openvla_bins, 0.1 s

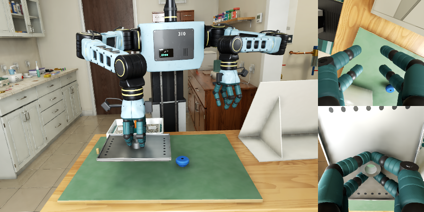R -67 105 660, 4 96 28, 5 -29 96, 0, tips 19 -6 128, 19 7 128, -19 12 130, -19 -12 130. L 262 -9 863, 4 96 28, 39 25 -89, 28, tips 18 22 131, 19 -23 131, -19 -22 131, -19 22 131. Base. Camera 416, -4 -95 -29

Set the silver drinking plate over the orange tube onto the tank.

126 116 140 128 127 127 1 128 128 128 128 128 128 128 128 128 128 128 128 128 128 128 128 128 128 64 128 128 128 128 128 128 128 128 128 128 128 128 128 128 128
